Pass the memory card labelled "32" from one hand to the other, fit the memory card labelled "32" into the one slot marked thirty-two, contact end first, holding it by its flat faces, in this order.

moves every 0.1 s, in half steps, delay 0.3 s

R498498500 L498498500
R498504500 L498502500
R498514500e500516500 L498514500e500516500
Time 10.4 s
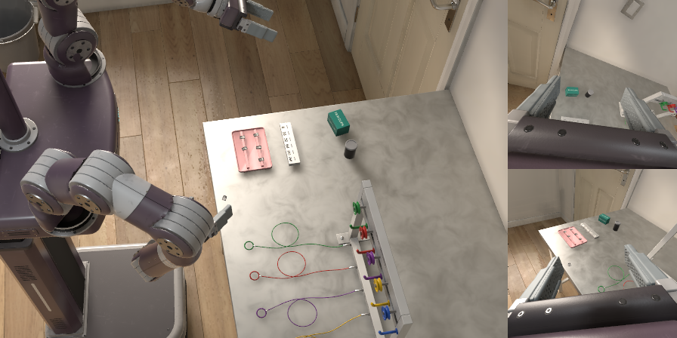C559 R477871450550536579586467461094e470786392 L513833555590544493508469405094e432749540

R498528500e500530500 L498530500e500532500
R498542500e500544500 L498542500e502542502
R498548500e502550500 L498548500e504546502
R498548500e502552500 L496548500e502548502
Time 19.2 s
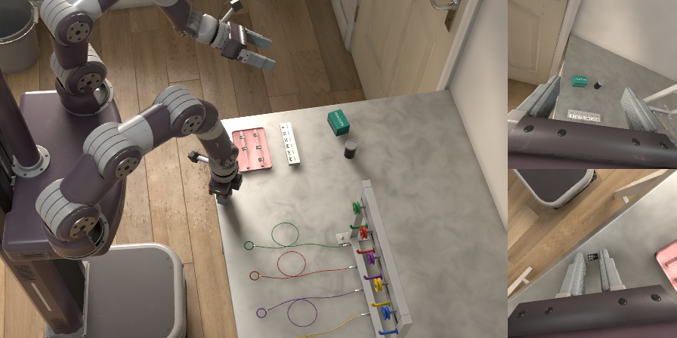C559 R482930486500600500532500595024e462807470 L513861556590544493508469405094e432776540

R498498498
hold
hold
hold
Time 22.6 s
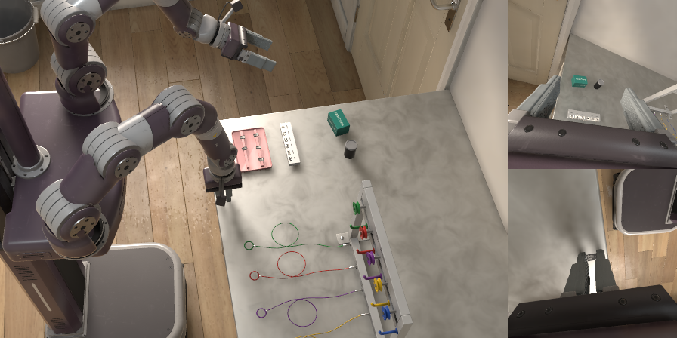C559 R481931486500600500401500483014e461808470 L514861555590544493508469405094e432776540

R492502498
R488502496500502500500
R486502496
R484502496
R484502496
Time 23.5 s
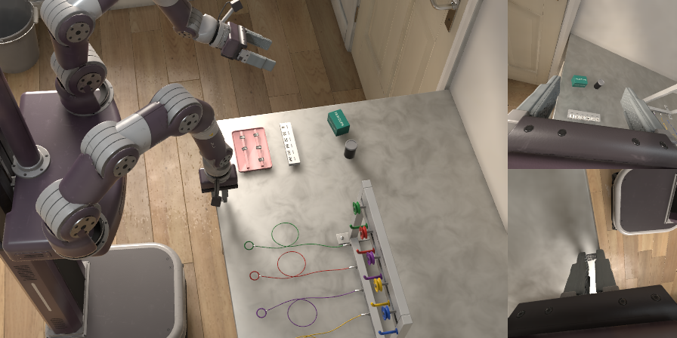C559 R478931486500600500401500483014e460807470 L513861555590544493508469405094e432776540

hold
R498502498
hold
hold
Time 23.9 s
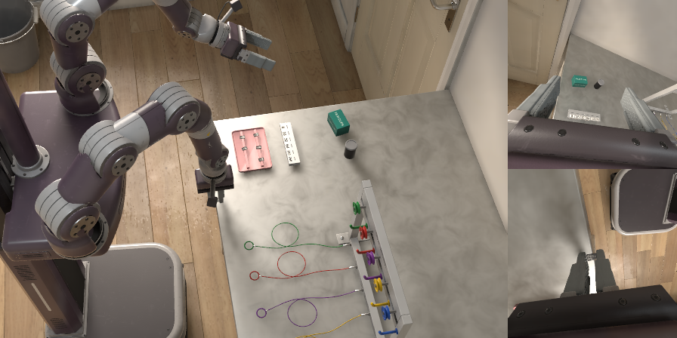C559 R476931486500600500401500483014e459807471 L513861556590544493508469405094e432776540

hold
hold
hold
R496502498
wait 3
R498498498500500500500
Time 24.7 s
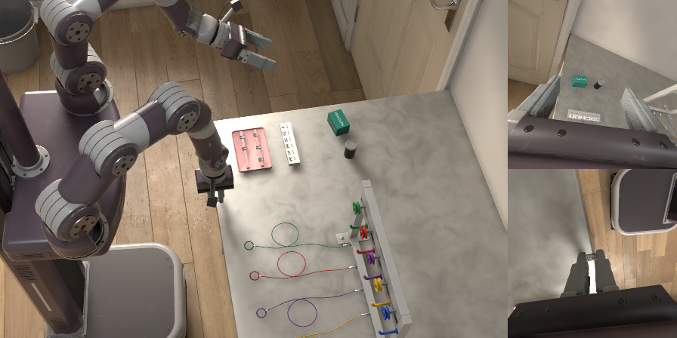C559 R476931486500600500401500483014e459807471 L513861555590544493508469405094e432776540

hold
hold
hold
R500498498500500500506
hold
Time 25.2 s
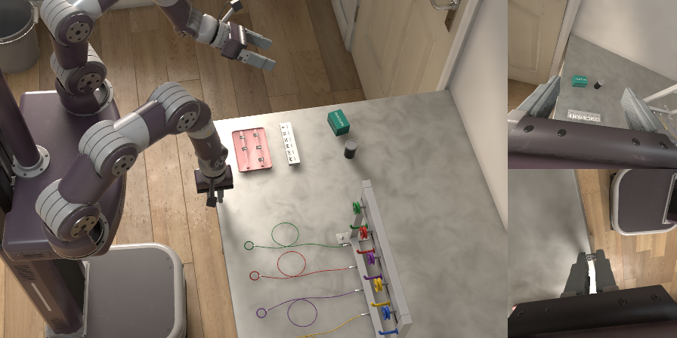C559 R476931486500600500401500483014e459807471 L513861556590544493508469405094e432776540

hold
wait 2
R498490498
R498480498500498500500
R498482498500466500500
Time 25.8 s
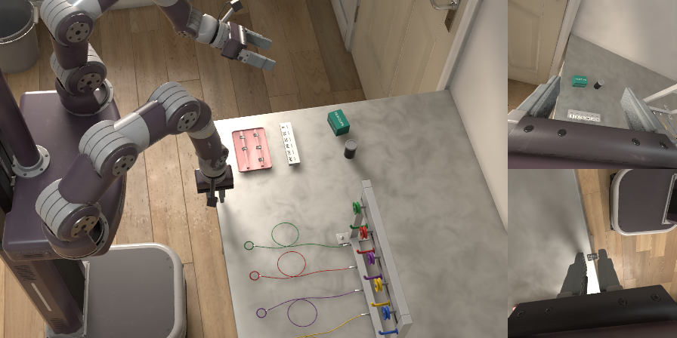C559 R476930486500600500401500483020e459807471 L513861556590544493508469405094e432776540

R498492498500424500500
R498498498500402500500
R498498498500398500500
R498498498500396500500
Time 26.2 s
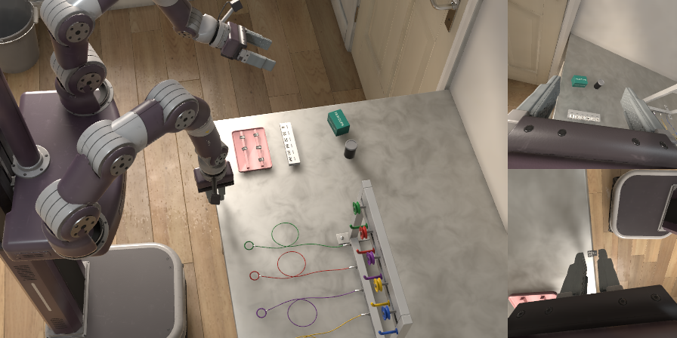C559 R476928486500600500406500465020e459804470 L513861555590544493508469405094e432776540

R498498498500396500500
R498500498500398500500
R498500498500400498500
R496500494500432490500
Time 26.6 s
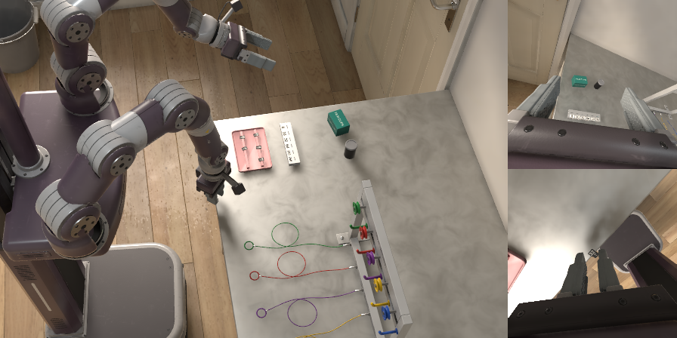C559 R476928485500600499458499409020e459804470 L513861556590544493508469405094e432776540

R490500494502472480500
R484500496506494474500
R480500494506500472500
R480500490504500472500
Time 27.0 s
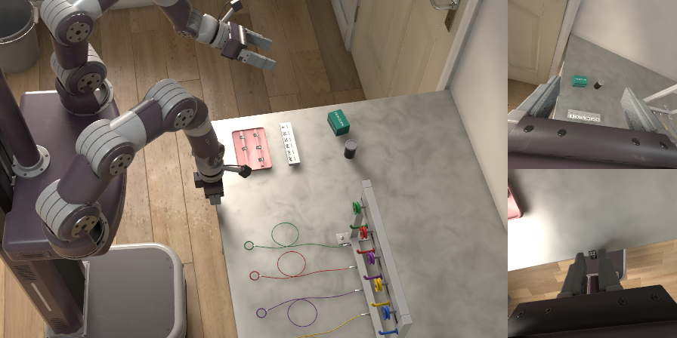C559 R475928485505600500516499401020e458804471 L513861556590544493508469405094e432776540

R484502490504500482500
hold
hold
hold
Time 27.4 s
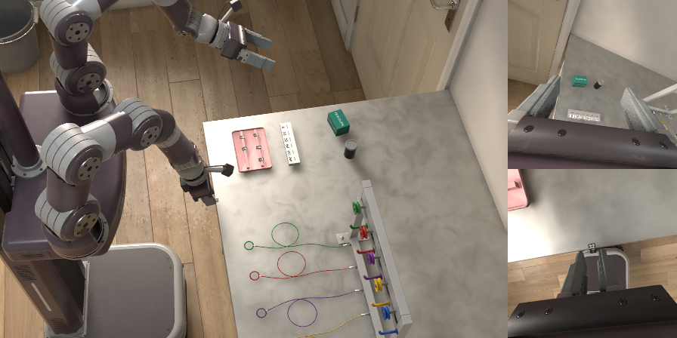C559 R472928484524597504517500402020e440808462 L513861555590544493508469405094e432776540

R498500496
hold
hold
R494500494
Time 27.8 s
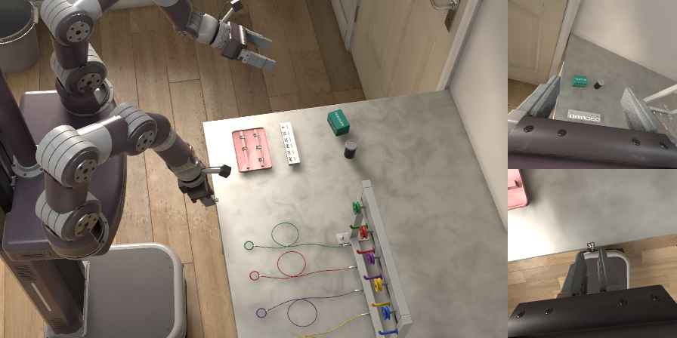C559 R472928484525597504517500401020e437809459 L514861556590544493508469405094e432776540

hold
R498498498500500498500
hold
hold
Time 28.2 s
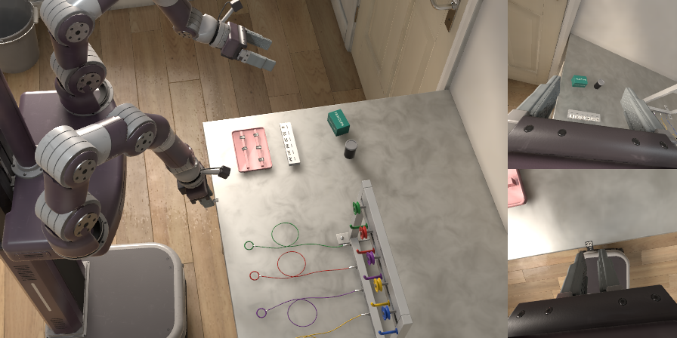C559 R471929483525597504517500401020e437809459 L513861556590544493508469405094e432776540

R500502500
R502506500
R502508500
R500506498
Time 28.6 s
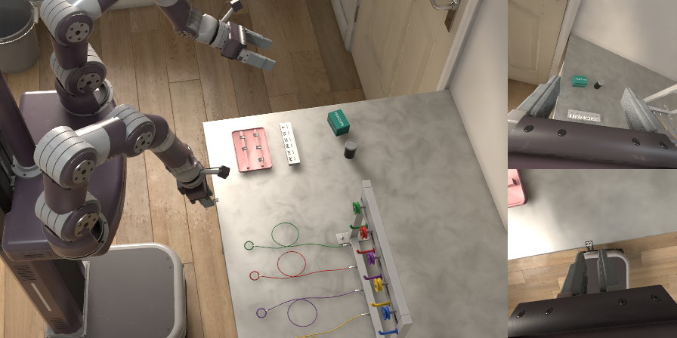C559 R471929484526597504517500401020e436810459 L513861556590544493508469405094e432776540

R498506498
R498506498
R498504498e506500506
R500502498
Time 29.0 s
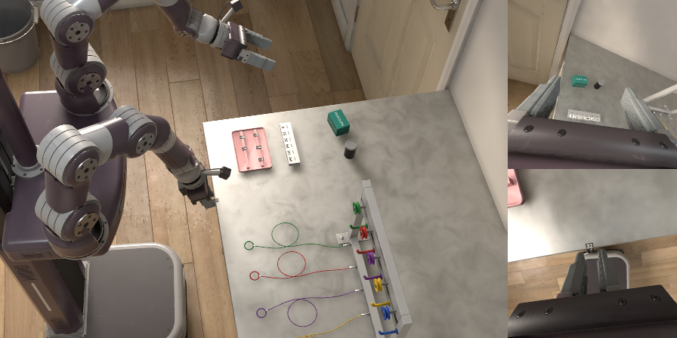C559 R472930484526597504517500401020e437811459 L513861556590544493508469405094e432776540

R500504498
hold
hold
hold
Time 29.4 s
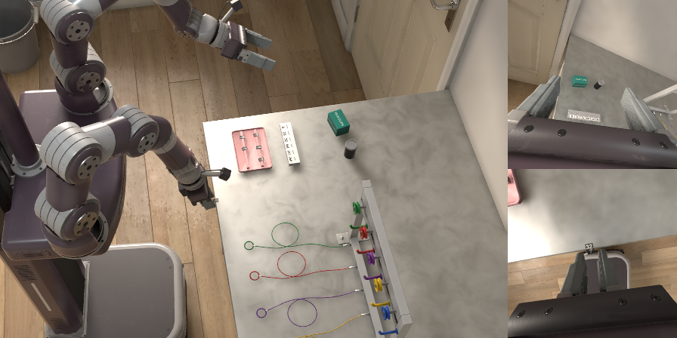C559 R472932484526597504517500401020e438812460 L513861556590544493508469405094e433776541

hold
hold
R500498500
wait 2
R498498500500500500497
hold
